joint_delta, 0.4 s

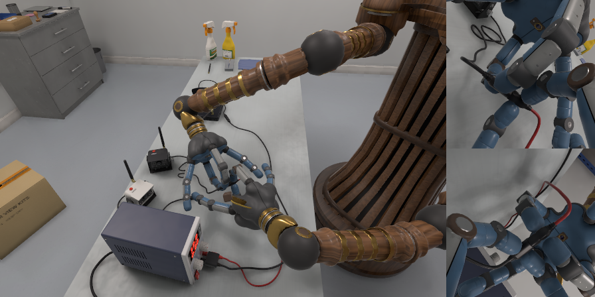R joints -16 104 125 73 -71 -106 -136, 834 -149 86, 10 87 -47, 4 47 88, 6, tips 0 -12 161, 116 0 177, 0 13 162, -116 0 177. L joints 7 53 -33 63 97 -80 112, 801 -157 89, -13 -96 -26, -4 -26 97, 11, tips 0 15 161, 115 0 177, 1 -16 163, -115 0 177. Torso joints 89. Camera 1087 236 654, -41 -62 -67, -82 57 -4

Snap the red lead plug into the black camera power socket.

R477505470510479521509494t500511491i500500500m501483487r500500500 L568471485610489470572519t500509502i525500486m499491500r477500487
